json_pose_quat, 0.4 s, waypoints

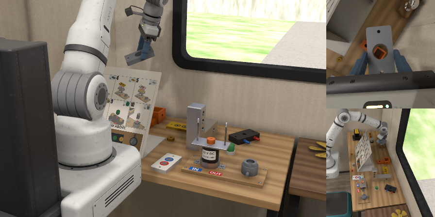R 626 140 302, 5 32 -95, 74 62 25, 55. Base. Camera -619 -543 566, 85 40 -33, 43 -90 1
{"arm": {"position": [0.626, 0.140, 0.302], "rotation": [0.045, -0.405, -0.900, -0.158], "gripper": 0.055}, "base": [0.000, 0.000, 0.000]}

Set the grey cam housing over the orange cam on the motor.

{"arm": {"position": [0.609, 0.064, 0.371], "rotation": [-0.045, -0.188, -0.978, -0.076], "gripper": 0.044}}
